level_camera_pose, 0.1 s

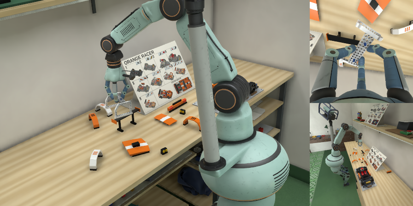R -202 722 1492, -1 100 0, -87 -1 -50, 30, tips 0 -23 147, 19 12 147, -20 12 147. Base. Camera 928, -2 45 89, 100 5 0
R449680623499600500413499450030t500500500i500500500m500500500 B500500500

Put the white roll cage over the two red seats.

R461675627500600499406500467015t500506498i498495499m502495499
